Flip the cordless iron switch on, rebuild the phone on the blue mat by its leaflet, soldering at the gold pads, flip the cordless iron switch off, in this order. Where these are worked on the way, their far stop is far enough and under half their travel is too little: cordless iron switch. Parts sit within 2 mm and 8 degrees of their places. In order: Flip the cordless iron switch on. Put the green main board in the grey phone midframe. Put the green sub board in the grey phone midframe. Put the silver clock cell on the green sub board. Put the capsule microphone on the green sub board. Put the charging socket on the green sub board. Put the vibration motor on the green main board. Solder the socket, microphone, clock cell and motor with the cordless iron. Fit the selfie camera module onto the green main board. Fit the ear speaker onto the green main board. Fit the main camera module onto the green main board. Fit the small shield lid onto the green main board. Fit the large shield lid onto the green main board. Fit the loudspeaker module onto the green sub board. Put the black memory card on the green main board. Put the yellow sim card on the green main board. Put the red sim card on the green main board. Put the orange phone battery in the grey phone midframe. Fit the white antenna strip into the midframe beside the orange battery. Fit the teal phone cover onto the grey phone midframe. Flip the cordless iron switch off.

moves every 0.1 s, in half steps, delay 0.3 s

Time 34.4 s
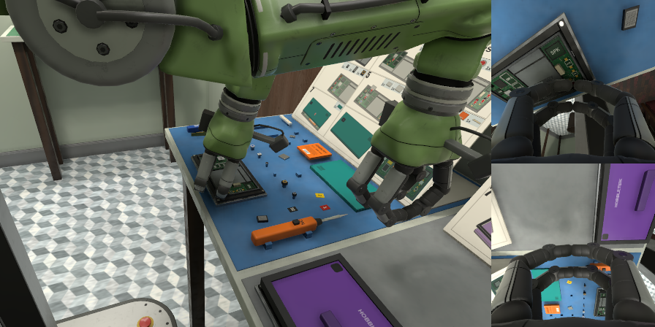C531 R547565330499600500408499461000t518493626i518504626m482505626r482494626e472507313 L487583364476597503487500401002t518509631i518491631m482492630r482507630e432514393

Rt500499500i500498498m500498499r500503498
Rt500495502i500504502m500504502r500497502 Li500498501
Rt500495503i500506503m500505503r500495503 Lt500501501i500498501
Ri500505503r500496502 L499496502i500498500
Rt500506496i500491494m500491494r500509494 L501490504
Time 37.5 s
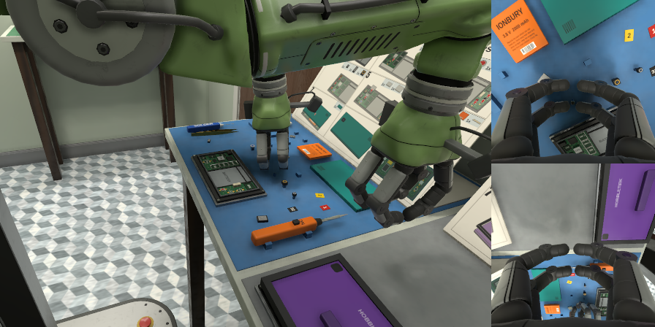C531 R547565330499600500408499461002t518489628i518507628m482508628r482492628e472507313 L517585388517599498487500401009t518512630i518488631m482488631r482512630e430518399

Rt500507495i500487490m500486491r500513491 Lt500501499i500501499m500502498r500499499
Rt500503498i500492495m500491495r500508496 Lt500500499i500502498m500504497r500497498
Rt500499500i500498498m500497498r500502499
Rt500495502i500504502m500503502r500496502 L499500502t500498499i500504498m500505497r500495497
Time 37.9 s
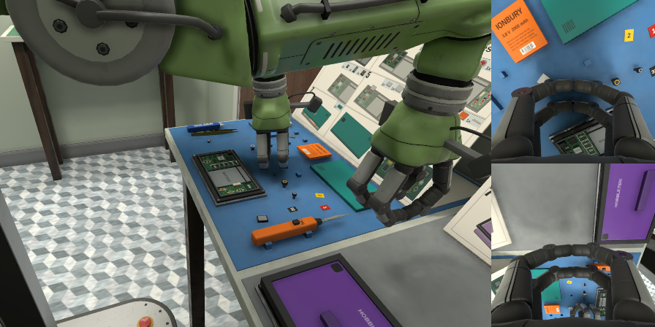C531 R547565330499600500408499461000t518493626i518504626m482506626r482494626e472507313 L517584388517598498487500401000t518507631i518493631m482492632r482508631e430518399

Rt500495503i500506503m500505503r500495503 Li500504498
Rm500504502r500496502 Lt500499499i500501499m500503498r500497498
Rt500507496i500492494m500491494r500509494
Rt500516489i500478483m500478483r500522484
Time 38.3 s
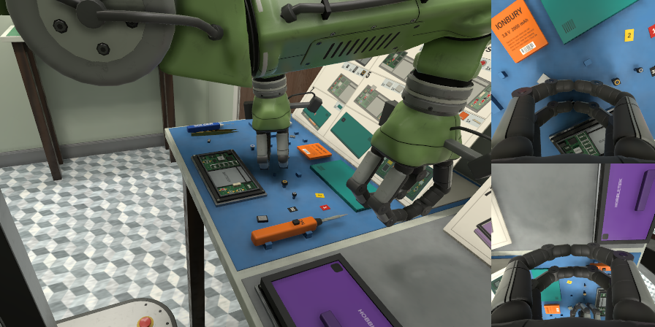C531 R547565330499600500408499461000t518491627i518504627m482506627r482493627e472507313 L517585388517599498487500401000t518507630i518494630m482492631r482509631e430518399

Rt500521484i500472475m500473476r500527476
Rt500514490i500479483m500479483r500522483 L498498499
Rt500510494i500483488m500483488r500517489 L498492499
Rt500506496i500488492m500488492r500512493 L495486496
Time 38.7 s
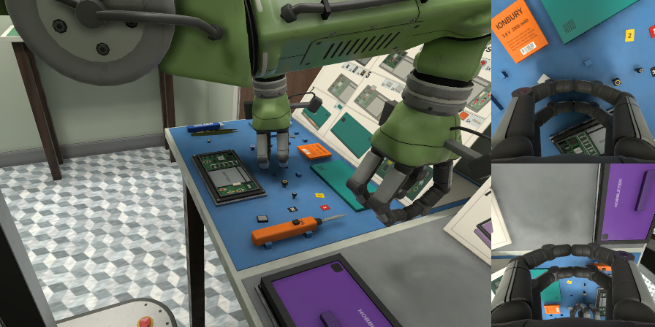C531 R547565330499600500408499461000t518493626i518504626m482505626r482494626e472507313 L517585388517599498487500401000t518507630i518494630m482492631r482509631e430518399

Rt500502499i500494496m500493496r500506497 L484484483
Rt500498501i500500499m500499500r500501500 L473484465
Rt500494503i500505503m500504503r500495503 L462488445
Rt500495502m500504502 L454494430498500499500
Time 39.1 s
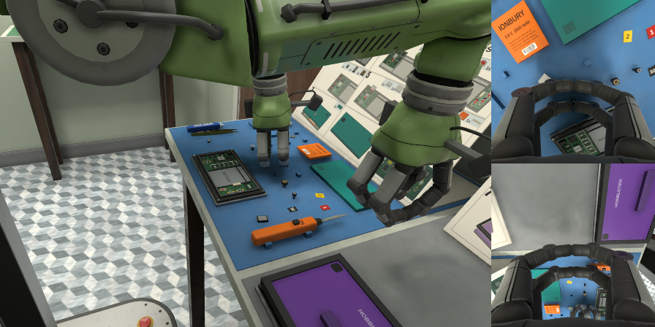C531 R547565330499600500408499461000t518493627i518504627m482506627r482495626e472507313 L517583388517598498488500401000t518507630i518494630m482492631r482509631e429518399

Rt500498501i500503502m500502501r500498501 L450498424
Rt500510494i500487491m500487491r500513491 L449498426
Rt500518487i500475479m500476480r500525480 L456500439
Rt500519485i500474476m500474476r500526477 L466500452
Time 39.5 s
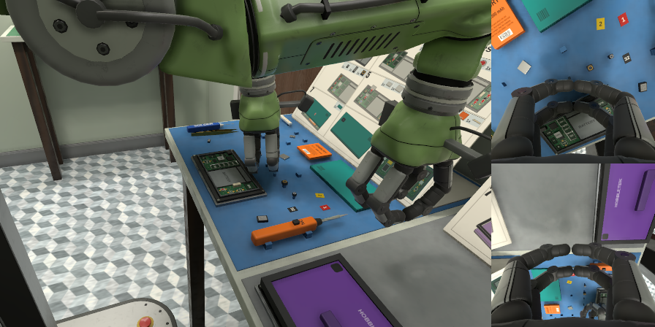C531 R547565330499600500408499461003t518488629i518507629m482508629r482491629e472507313 L510581377518598498488500401000t518507630i518494630m482492631r482509631e424518398

Rt500514490i500479482m500479482r500521482 L479506473
Rt500510493i500483487m500483487r500517487 L489508486
Rt500506496i500488492m500488492r500512492
Rt500502499i500494496m500493496r500506496
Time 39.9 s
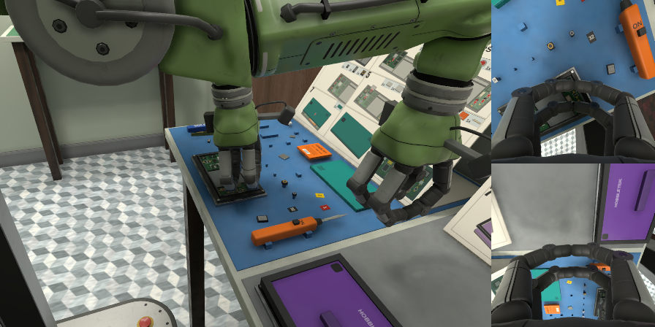C531 R547565330499600500408499461000t518493626i518504626m482506626r482495626e472507313 L501581364518598498488500401000t518507630i518494630m482492631r482509631e420518398

Rt500498501i500499500m500499500r500501500
Rt500495503i500505503m500505503r500495503
Rt500495502m500505502
Rt500498501i500503501m500502501r500497501 L498500499
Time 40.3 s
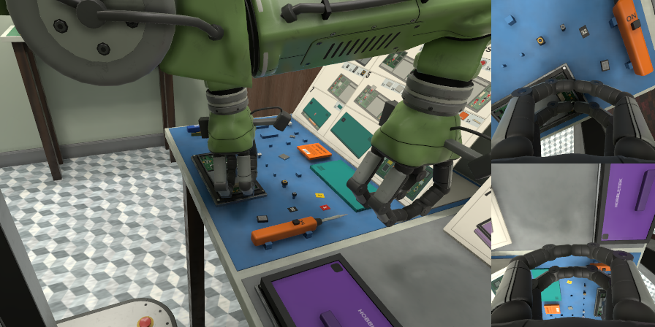C531 R547565330499600500408499461000t518492627i518504626m482506627r482494626e472507313 L500582362518598498488500401000t518507630i518494630m482492631r482509631e420518398

Rt500509494i500487491m500487491r500513491 L500502500
Rt500518487i500476479m500475480r500525480 L500504500
Rt500520485i500474477m500474477r500526477 L498504501
Rt500514491i500479483m500479483r500521483 L496504501
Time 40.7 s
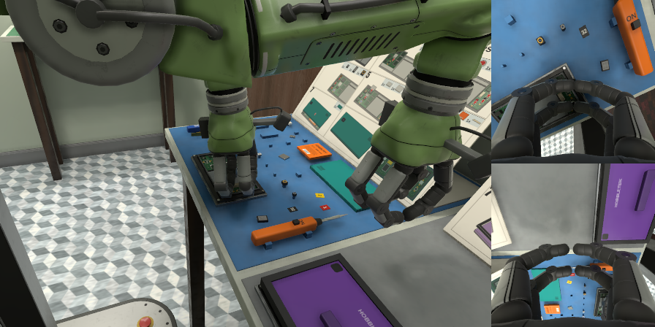C531 R547565330499600500408499461003t518488629i518507629m482509629r482491628e472507313 L500582362517598497488500401000t518507630i518494630m482492631r482509631e420518398

Rt500510494i500483488m500483488r500517488
Rt500506495i500488491m500488492r500512492 L498502501t500501500i500499500m500501499r500498499
Rt500502498i500494495m500494496r500506496 Lt500502501i500498501m500499500r500500499
Rt500498501i500500499m500499500r500501500 Lt500503501i500497501m500498500r500501500
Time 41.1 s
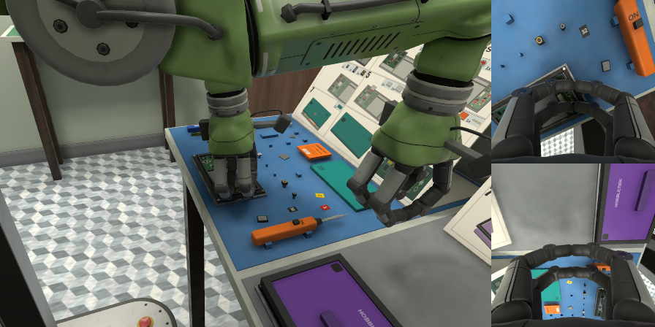C531 R547565330499600500408499461000t518493627i518504627m482506626r482494626e472507313 L500583362518598497488500401000t518507630i518494630m482492631r482509631e420519398

Rt500495503i500506503m500505503r500495503 Li500497501m500498500
Rr500495503 Lt500501500r500502501
Rt500498501i500503502m500502501r500497501 Lm500498500
Rt500509494i500487491m500487491r500513491 Lm500498501
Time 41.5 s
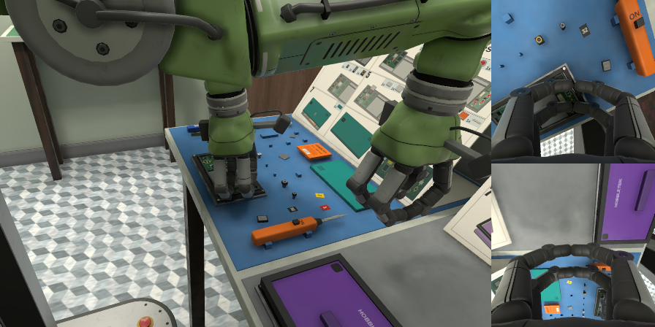C531 R547565330499600500408499461000t518491627i518504626m482506627r482494626e472507313 L500583362517598497488500401002t518510631i518492630m482492630r482509630e420519398

Rt500518487i500475479m500475480r500525480 Lm500498501
Rt500519485i500474476m500475477r500526477 Lr500502501
R497500503t500516489i500477480m500477480r500523481 L498496499m500498501
R493502510t500509494i500485489m500485489r500515489 L498488501
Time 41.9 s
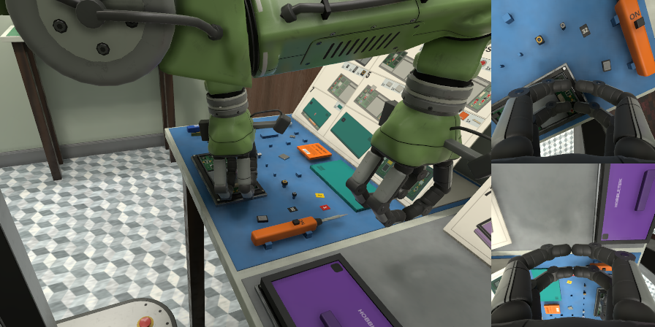C531 R547565330499600500408499461000t518492627i518504626m482506626r482494626e472507313 L500583362517598497488500401004t518510630i518490631m482490630r482509630e420519398

R485504523t500497501i500501500m500501500r500499500 L498480508
R473508542t500489504i500513504m500512504r500488505 L497474530500498500500m500501500r500499500
R460514563t500488504i500515505m500513505r500487505 L498470556501494502500m500501500r500499500
R449520585498500499500t500492503i500511504m500510504r500490504 L494472584501488504500
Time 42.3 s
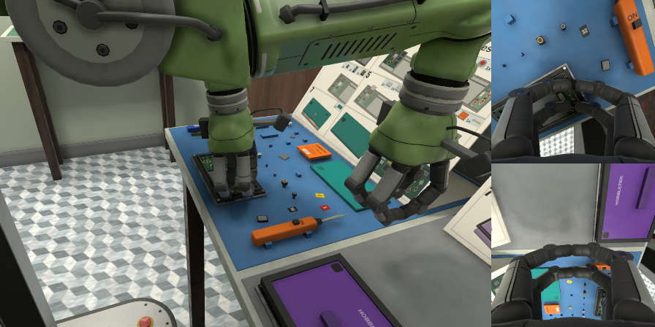C531 R546566331499600500408499461000t518494626i518504626m482506626r482494626e472507314 L500582362517598497488500401004t518510630i518490631m482489631r482511631e420519398

R442522602494500500500t500498501i500504501m500503501r500497501 L495474601500484506500
R437526606491500502500t500501500 L494480611502480507500
R439526607491500502500t500502500i500499500m500498500r500502500 L496482611502480507500
R436526608491500502500t500502500i500498500 L496482611502480507500
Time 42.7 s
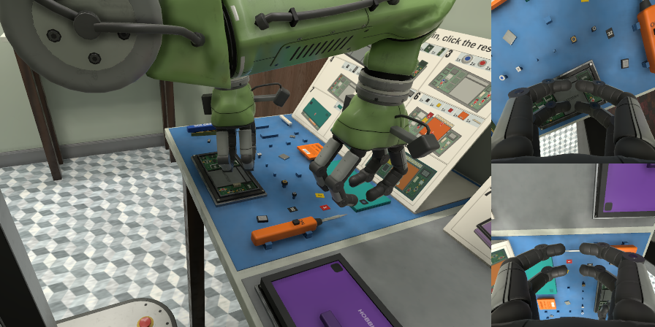C531 R538569346500600498408499461019t518482630i518517631m482517631r482483630e468509315 L499576376515599498494499400005t518510630i518490631m482490631r482510631e417517400

R436524608491500502500t500502500 L496482611502480507500
R437522606489500503500m500499500r500501500e518492560 L493482613502480507500
R439520605489500503500t500501500i500499500m500499500e521488571 L493482613502480507500
R448516591489500503500r500501500e517488568 L496484611500480508500
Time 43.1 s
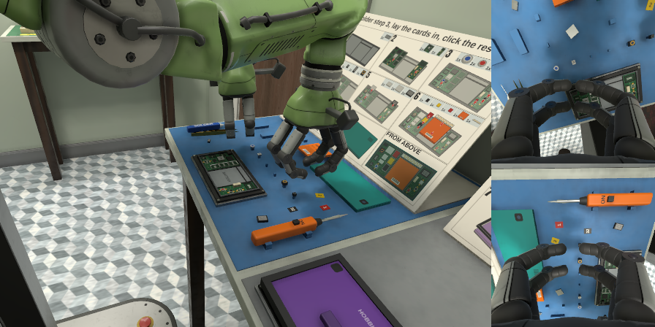C531 R525575369499599490408495461015t518484630i518516631m482516631r482484630e468511322 L498572399511599500508499400005t518510630i518490631m482490631r482510631e414516400

R458514569491500502500t500501500m500499500e512492558 L495484613500478508500
R475512543t500501500i500499500m500499500r500501500e508494538 L497482614500478506500
R487512521e503498518 L497482608502480507500
R494508505 L496486591502482507500
